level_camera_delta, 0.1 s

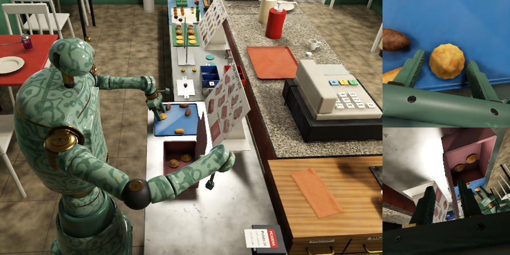R 97 981 902, -12 82 56, -99 -11 -5, 35. L -128 1206 1490, 34 94 -8, -21 -1 -98, 65. Base. Camera 2045, 2 66 76, 100 -3 0

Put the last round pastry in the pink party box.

R500500500 L500501500500500500497 B500500500
